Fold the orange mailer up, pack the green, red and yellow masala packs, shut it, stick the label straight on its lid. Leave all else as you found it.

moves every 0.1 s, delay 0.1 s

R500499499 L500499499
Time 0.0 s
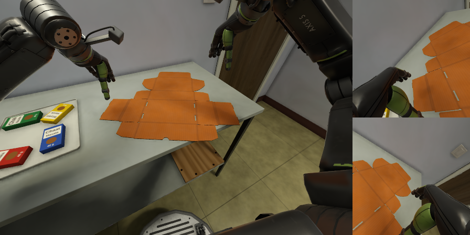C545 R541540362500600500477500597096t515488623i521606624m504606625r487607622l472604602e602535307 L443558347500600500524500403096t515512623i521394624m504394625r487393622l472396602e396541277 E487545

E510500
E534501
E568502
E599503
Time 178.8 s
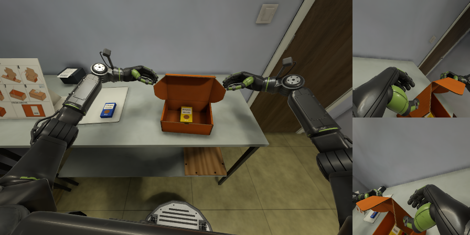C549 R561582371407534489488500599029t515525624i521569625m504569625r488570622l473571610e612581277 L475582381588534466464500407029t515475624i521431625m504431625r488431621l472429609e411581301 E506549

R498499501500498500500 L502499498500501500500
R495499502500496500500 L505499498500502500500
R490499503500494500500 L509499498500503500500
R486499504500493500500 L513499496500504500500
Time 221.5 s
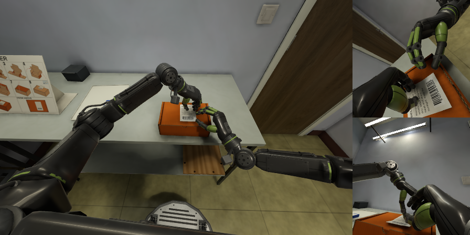C549 R529599337428535560508418557016t515531624i521562625m504563626r488563621l472565609e623574267 L520606358499599515401501487018t515470624i521436626m504437625r487436621l472434609e436580311 E506549

R530483494t500471500i500526501m500527500r500529500l500527499e518480475 L495506486499501500500
R533482498t500467500i500536500m500533501r500531501l498529496e516478475 L494506483499501500500
R533483501t500474499i500528499r500529500l500522494 L493506483499500499500
R534485505t500483498m500519499r500517499l500514494 L493505483499500499500
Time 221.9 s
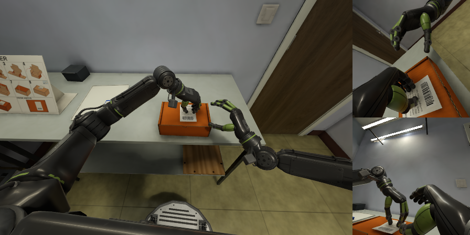C549 R544591336428535560508418557088t515496625i521601626m504597626r487598623l471598606e632564254 L518607353502599514401504487018t514469624i521436626m504437625r487436621l472434609e432583309 E506549

R535487509t500492498r500509499 L493505483
R535489512 L494505483499500499500
R534490513 L494505483t502502501i500501500
R531490512 L493504484499500499500t503503501
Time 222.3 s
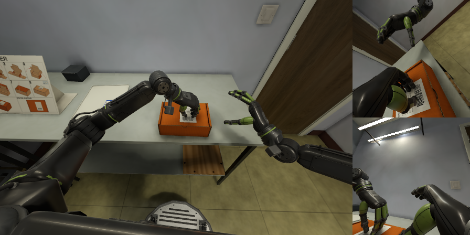C549 R560586341428535560508418557096t515488623i521605624m504606625r487607622l472604602e635560246 L517607346504599514401506487015t513466623i521436626m504437625r487436621l472434609e427585307 E506549

R526491509 L494504485t504512502i500494500m500494500r500494500l500494500
R517494506 L495504489t504523501i500484499m500486500r501489500l500487500
R508496503 L496504494t505526501r500489500
L497504497t505525500i500492500r500491500l500492500
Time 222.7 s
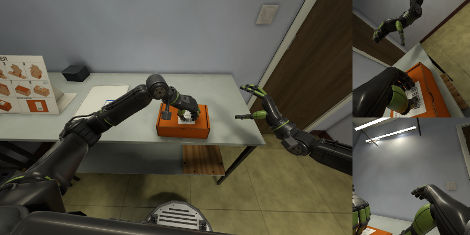C549 R569583344428534560509418557096t515488623i521605624m504607625r487607622l472604602e635558244 L516607342505599514401507488037t514476623i521424625m504425625r488426621l472423609e425586306 E506549

R499499500 L497505498499500501500t505521500
L497505498499500502500t504517500
L497505499
L497505500
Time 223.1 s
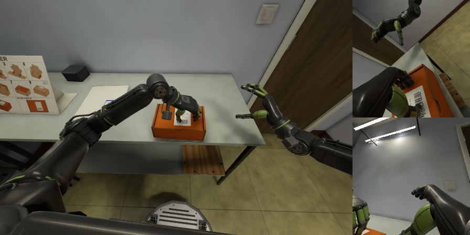C549 R569583344428534560509418557096t515488623i521605624m504607625r487607622l472604602e635558244 L515607342503599514401504488054t517492624i521422626m504423625r487422621l472420609e425586306 E506549

L498505502500500500500t502505501
L498505506t501503501
L498505511500500500500t499500501
L497505516t496497501
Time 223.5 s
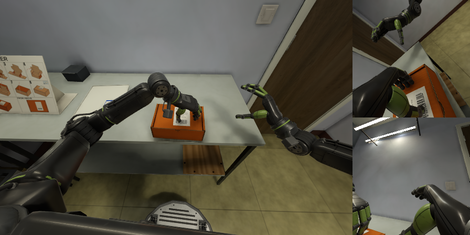C549 R569583344428534560509418557096t515488623i521605624m504607625r487607622l472604602e635558244 L516607345502599513401503488056t522494624i521422626m504423625r487422621l472420609e427585308 E506549

L498505519t493495501
L499505520t492493501
L499505520t491491500
L499505520t489490499
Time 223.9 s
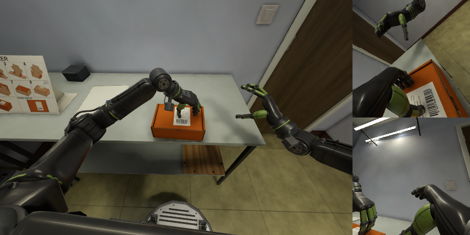C549 R569583344428534560509418557096t515488623i521605624m504607625r487607622l472604602e636558244 L516606351501599513401503487055t521492625i521422626m504423625r487422621l472420609e429583309 E506549

L499505520t489489499
L499505520t491490499
L499504519t495492499
L500504517t498495499
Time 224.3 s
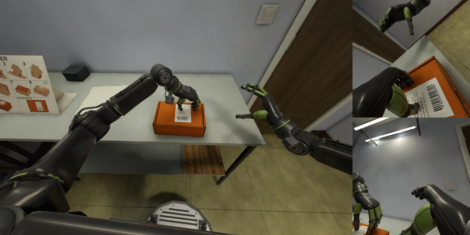C549 R569583344428534560509418557096t515488623i521605624m504607625r487607622l472604602e636558244 L516607360501599513401503488044t511482624i521422626m504423625r487422621l472420609e434581311 E506549

L500503516t500497500
L499503513t501499500
L499503509
L498503504t501501500
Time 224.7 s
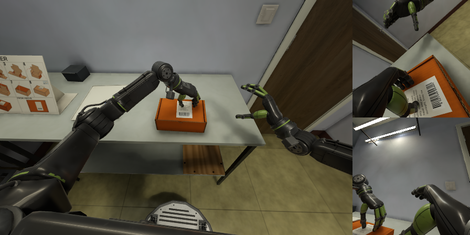C549 R569583344428534560509418557096t515488623i521605624m504607625r487607622l472604602e636558244 L517606365502599513401503488042t513480624i521422626m504423625r487422621l472420609e437579312 E506549

Lt500502501
Lt500502501
Lt500503501
Lt500504501
hold
Lt500505500
Lt500506500
hold
Lt500506501
Lt500507501
hold
Lt501508501
hold
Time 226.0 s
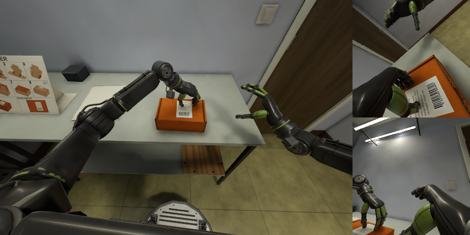C549 R569583344428534560509418557096t515488623i521605624m504607625r487607622l472604602e635558243 L517606366502599514401504488045t515482624i521422626m504423625r487422621l472420609e437579312 E506549

Lt501508501
Lt501509500
hold
Lt501510500
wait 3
Lt502509501
hold
hold
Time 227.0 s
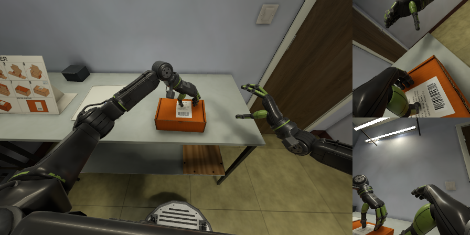C549 R569583344428534560509418557096t515488623i521605624m504607625r487607622l472604602e635558243 L517606366502599514401504488046t515484624i521422626m504423625r487422621l472420609e437580312 E506549

hold
hold
Lt502506501
hold
Lt502505501
Lt502505500
hold
Lt502504500
hold
hold
hold
Lt502503500
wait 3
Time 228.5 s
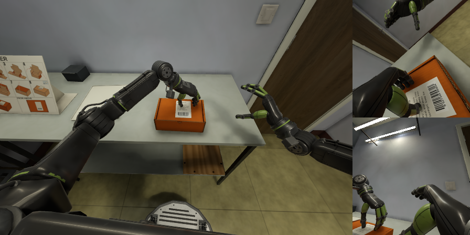C549 R569583344428534560509418557096t515488623i521605624m504607625r487607622l472604602e635558243 L517606366502599514401504488047t515485624i521422626m504423625r487422621l472420609e437579312 E506549

Lt502502500
hold
hold
hold
hold
Lt501501501
hold
hold
hold
hold
hold
hold
Lt502501501
hold
hold
Lt502501500
hold
Lt502500500
hold
Lt501500500
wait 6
Lt501500500
hold
hold
hold
hold
Lt501499500
hold
hold
hold
hold
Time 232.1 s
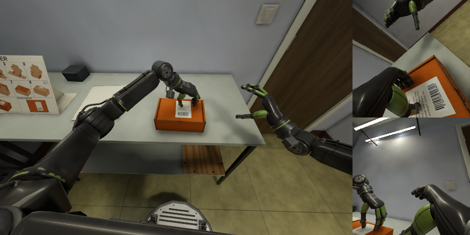C549 R569583344428534560509418557096t515488623i521605624m504607625r487607622l472604602e636558244 L517606366502599514401503488046t515484625i521422626m504423625r487422621l472420609e437579312 E506549

hold
hold
hold
Lt502499500
hold
hold
hold
hold
hold
Lt501499501
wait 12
Lt501499500
hold
hold
hold
hold
hold
Lt502499499
hold
hold
hold
Lt501498501
hold
hold
hold
hold
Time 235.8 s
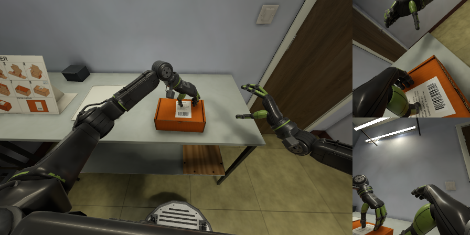C549 R569583344428534560509418557096t515488623i521605624m504607625r487607622l472604602e636558244 L516606366502599514401503488046t515483625i521422626m504423625r487422621l472420609e437579312 E506549

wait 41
Lt502498501
hold
hold
hold
hold
Lt502498500
hold
Lt501498499
hold
Lt501499499
hold
hold
hold
hold
hold
Lt501498501
hold
hold
hold
hold
hold
hold
hold
hold
hold
hold
hold
hold
hold
hold
hold
hold
Lt502499500
hold
hold
hold
hold
hold
Lt501499500
hold
hold
hold
hold
hold
hold
hold
hold
Lt501498500
hold
hold
hold
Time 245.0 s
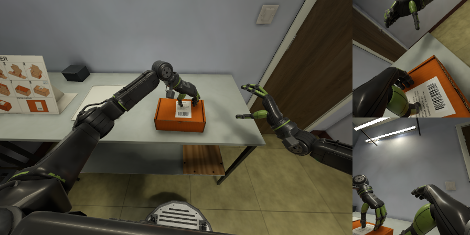C549 R569583344428534560509418557096t515488623i521605624m504607625r487607622l472604602e636558244 L517606366502599514401503488046t515484625i521422626m504423625r487422621l472420609e437579312 E506549

hold
hold
hold
hold
hold
hold
hold
Lt501499500
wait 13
Lt501498501
hold
L497504500
L496504501
L493503503500501500500
L490503505
L490503507500501499500t499502500
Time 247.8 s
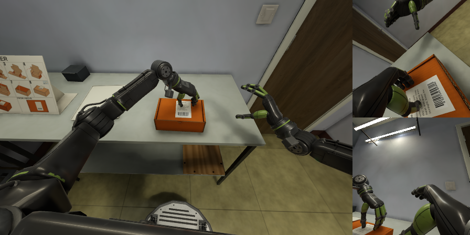C549 R569583344428534560509418557096t515488623i521605624m504607625r487607622l472604602e635558244 L515606367501599514401503489042t518479625i521422626m504423625r487422621l472420609e436579312 E506549

L490502509t497504500
L492502511t497505500
L494502512t497506500
L496502510t497506500
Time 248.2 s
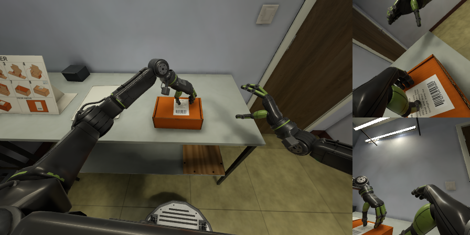C549 R569583344428534560509418557096t515488623i521605624m504607625r487607622l472604602e636558243 L512606371502599513401504489044t517481624i521422626m504423625r487422621l472420609e437578313 E506549

L496502507t497506500
hold
Lt497504500
Lt497504500
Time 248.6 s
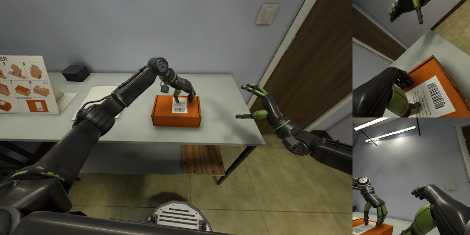C549 R569583344428534560509418557096t515488623i521605624m504607625r487607622l472604602e635558243 L512606373502599514401504489046t515484624i521422626m504423625r487422621l472420609e438577313 E506549

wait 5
L497497501t497510500i500494500m500494500r500494500l500493500
L497492500t497524499i500482500m500482500r500483500l501486498
L494484498500500499500t500529498i500473499m500477501r500476501l500479494
L488478494500499499500t502520498m500478499r500480500
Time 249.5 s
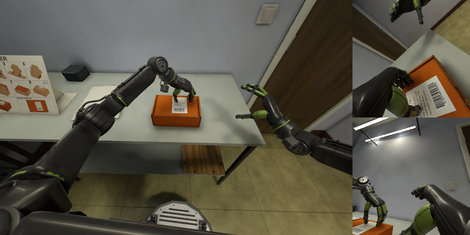C549 R569584344428535560509418557096t515488623i521605624m504607625r487607622l472604602e636558243 L511604373502599513401504489072t513499624i522411626m504412626r487411622l473410608e437576313 E506549

L475477488499497498500t502508499m500486499e474495497
L462479484498496497500r500494499l500496498
L453482481497495496500
L450483480497494496500l500498499
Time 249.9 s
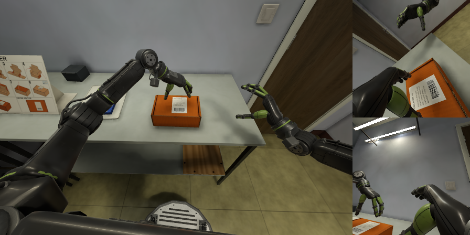C549 R569583344428534560509418557096t515488623i521605624m504607625r487607622l472604602e635558243 L499595368505599512401507484096t515513623i521396625m504394625r487395621l472397603e422575309 E506549

L449483479497494496500
L449483479497494496500
L449483479497494496500
L449483479497494496500
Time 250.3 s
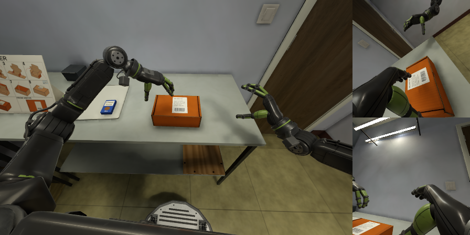C549 R569583344428534560509418557096t515488623i521605624m504607625r487607622l472604602e636558243 L478588358510599509404512475096t515512623i521396625m504394625r487393621l472396602e403576298 E506549

L451484480497494496500
L456485482497495497500e468491471
L467489486498496498500e477490478
L478492491
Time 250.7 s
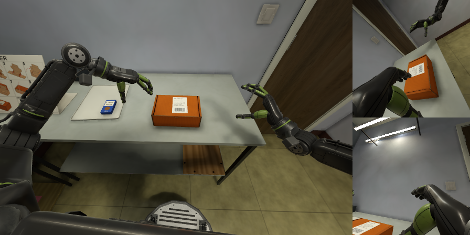C549 R569583344428534560509418557096t515488623i521605624m504607625r487607622l472604602e636558243 L460582351515599507407516467096t515512623i521396625m504394625r487393621l472396602e392573288 E506549

L489496495499499499500
hold
hold
hold
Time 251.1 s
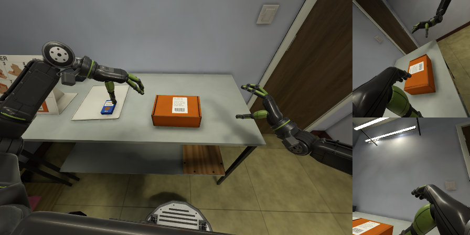C549 R569583344428535560509418557096t515488623i521605624m504607625r487607622l472604602e636558243 L454580349516598506408518465096t515512623i521396625m504394625r487393621l472396602e388572284 E506549

hold
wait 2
L501500499
hold
hold
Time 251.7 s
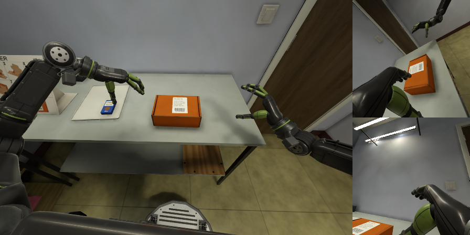C549 R569583344428535560509418557096t515488623i521605624m504607625r487607622l472604602e636558243 L454580349516598506408517465096t515512623i521396625m504394625r487393621l472396602e388572284 E506549

hold
hold
hold
hold
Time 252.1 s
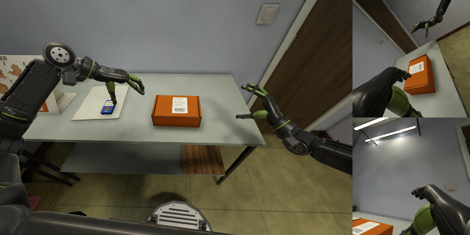C549 R569583344428535560509418557096t515488623i521605624m504607625r487607622l472604602e636558243 L454580349516598506408517465096t515512623i521396625m504394625r487393621l472396602e388572284 E506549

hold
hold
hold
hold
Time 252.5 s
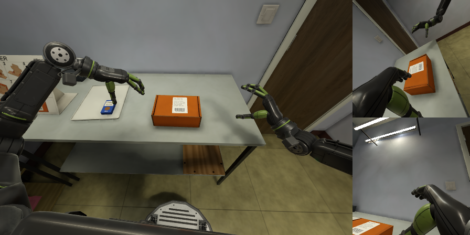C549 R569583344428535560509418557096t515488623i521605624m504607625r487607622l472604602e636558243 L454580349516598506408517465096t515512623i521396625m504394625r487393621l472396602e388572284 E506549

done
